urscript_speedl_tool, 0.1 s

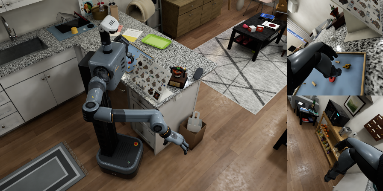R 152 1095 674, 0 100 0, 97 0 -24, 96, tips 16 -13 122, 29 106 123, 6 107 124, -18 107 121. L -187 1417 1888, 11 99 -1, -99 12 10, 41, tips 17 -18 123, 26 -76 125, 6 -76 124, -13 -40 66. Base. Camera 1494, -2 71 70, 100 2 0

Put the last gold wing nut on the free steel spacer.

speedl(in_tool([0.000, 0.000, 0.000, 0.00, 0.00, 0.00]), a=5) # right
rq_move(0) # right
set_thumb([0.000, 0.000, 0.000]) # right
set_index([0.000, 0.000, 0.000]) # right
set_middle([0.000, 0.000, 0.000]) # right
set_ring([0.000, 0.000, 0.000]) # right
speedl(in_tool([0.036, 0.005, 0.043, -0.26, 0.06, 0.50]), a=5) # left
rq_move(141) # left
set_thumb([0.000, 0.000, 0.000]) # left
set_index([-0.002, 0.015, 0.000]) # left
set_middle([0.000, 0.028, 0.000]) # left
set_ring([0.003, -0.002, 0.017]) # left
set_base([0.000, 0.000, 0.00])
